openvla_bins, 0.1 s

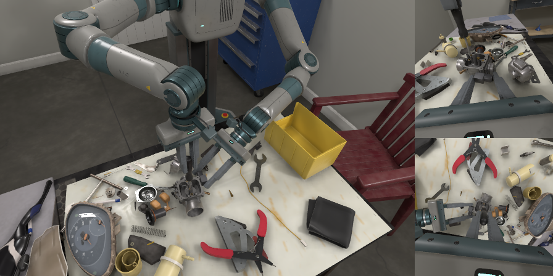R -50 74 753, -1 67 74, -87 36 -34, 19. L -18 131 919, -68 73 4, -61 -59 53, 54. Camera 815, 1 -68 -74

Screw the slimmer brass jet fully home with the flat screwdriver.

128 128 129 128 104 101 0 128 128 128 128 128 128 96
